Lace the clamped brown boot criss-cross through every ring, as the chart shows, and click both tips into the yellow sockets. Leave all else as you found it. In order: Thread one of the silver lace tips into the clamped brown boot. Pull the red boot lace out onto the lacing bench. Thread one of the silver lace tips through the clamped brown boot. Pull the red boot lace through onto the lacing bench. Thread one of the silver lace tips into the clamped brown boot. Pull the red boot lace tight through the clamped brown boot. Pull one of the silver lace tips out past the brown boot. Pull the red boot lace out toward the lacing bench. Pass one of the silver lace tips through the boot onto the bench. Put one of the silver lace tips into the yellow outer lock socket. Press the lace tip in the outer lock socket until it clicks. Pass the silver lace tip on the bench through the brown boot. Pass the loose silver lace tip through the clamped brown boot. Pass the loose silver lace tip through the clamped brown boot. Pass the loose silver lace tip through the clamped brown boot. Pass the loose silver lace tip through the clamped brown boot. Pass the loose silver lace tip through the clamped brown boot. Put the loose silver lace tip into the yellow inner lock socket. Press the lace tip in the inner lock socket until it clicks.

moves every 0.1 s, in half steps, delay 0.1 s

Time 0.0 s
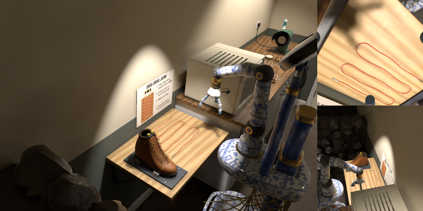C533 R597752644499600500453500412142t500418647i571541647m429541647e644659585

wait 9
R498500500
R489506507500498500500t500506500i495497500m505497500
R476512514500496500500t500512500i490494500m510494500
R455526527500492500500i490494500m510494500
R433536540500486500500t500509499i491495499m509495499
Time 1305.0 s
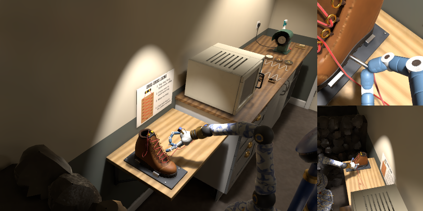C533 R526776572416553512526519595061t500402634i508501632m491500632e635708517

R474502475
R487502487
R494500493
hold
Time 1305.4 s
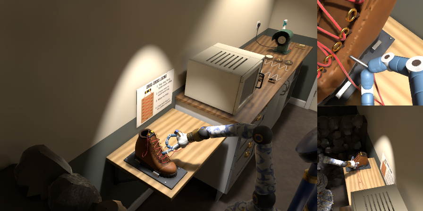C533 R521776568416553512526519595061t500402634i508501632m491500632e634709517

hold
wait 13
R500498498502502500500
R499498494503506497500
R495498489507508494500
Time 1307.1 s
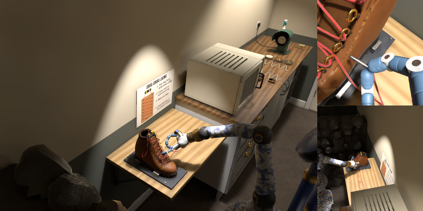C533 R521776568416553513526518595061t500402634i508501632m491500632e634708517

R495496487507510494500
R495496487507510496500
R498496490506508499500
hold
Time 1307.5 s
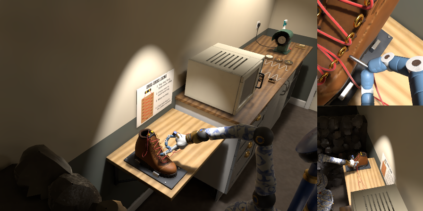C533 R520776565419555521533513594061t500402634i508501632m491500632e633707513

hold
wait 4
R500498498
R497500495500502498500
R496500493
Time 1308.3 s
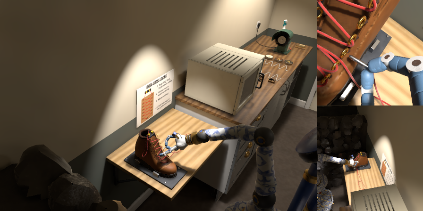C533 R520776565419555523534512593061t500402634i508501632m491500632e633707512

R494500491
R496498491
R495498489
R495498489
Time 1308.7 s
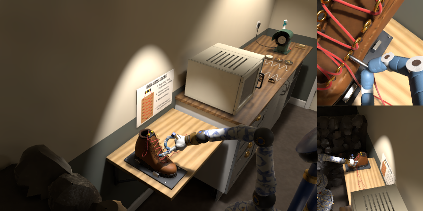C533 R519776563420555523535511593061t500402634i508501632m491500632e633707511

R493498489
R494498491
hold
hold
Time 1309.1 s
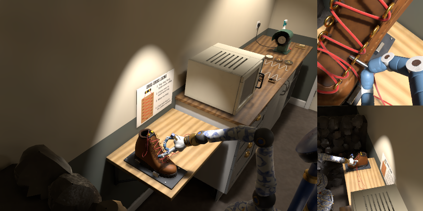C533 R518775561420555523535511593061t500402634i508501632m491500632e632706510

hold
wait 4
R500500498502500500500
R499500496
R496500493
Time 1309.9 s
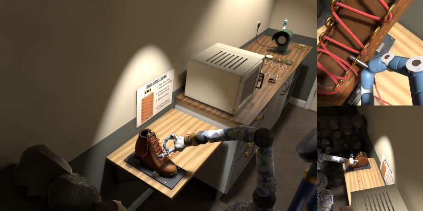C533 R518775561420555524535511593061t500402634i508501632m491500632e632706509

R496502491500502500500
R496502491
R496500493
R497500495502500500500
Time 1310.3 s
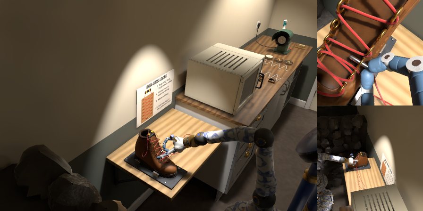C533 R517776559420555525536511593061t500402634i508501632m491500632e632706509

hold
hold
hold
hold
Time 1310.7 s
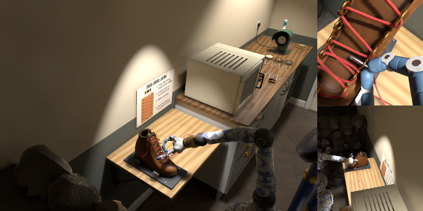C533 R517776558421555525536510593061t500402634i508501632m491500632e632706509

hold
hold
hold
hold
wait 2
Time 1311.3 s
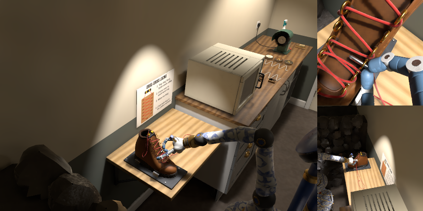C533 R517776558421555525536510593061t500402634i508501632m491500632e632706509

hold
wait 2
R500500498
R500502498
hold
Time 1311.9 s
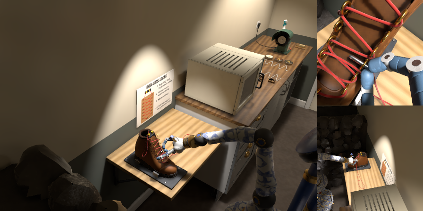C533 R517776558421555525536510593061t500402634i508501632m491500632e632706509

R500500500
hold
hold
hold
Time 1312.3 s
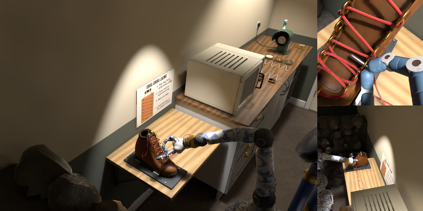C533 R517776558421555525536510593061t500402634i508501632m491500632e632706509

R500500500496496501500t500502501i495500497m505500497
R500500498495492503500t500501500i498500499m502500499
R500500500493488506500t500499500i501500500m499500500
R502498500493488506500t500497499i501501500m499501500
